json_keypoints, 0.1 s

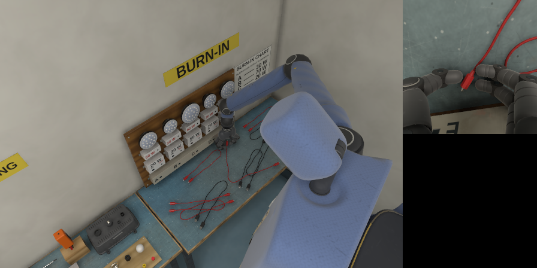R 715 -584 4, 8 -9 -99, 52 85 -3, 22, tips 0 -24 159, 15 19 157, -15 21 160. Base. Camera 8 395 1424, 47 -50 -73, -78 -61 -8
{"arm": {"points": [705.5, -573.4, 123.1, 704.4, -602.1, 4.7, 726.2, -566.5, 3.3], "thumb": [0.0, -24.1, 158.6], "index": [15.2, 19.1, 157.5], "middle": [-15.2, 21.0, 159.9]}, "base": [0.0, 0.0, 0.000]}

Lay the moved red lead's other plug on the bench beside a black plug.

{"arm": {"points": [706.1, -575.1, 121.1, 704.2, -606.8, 3.0, 728.6, -567.2, 1.2], "thumb": [0.0, -23.6, 159.1], "index": [15.2, 27.7, 165.2], "middle": [-15.2, 21.4, 160.0]}, "base": [0.0, 0.1, 0.000]}
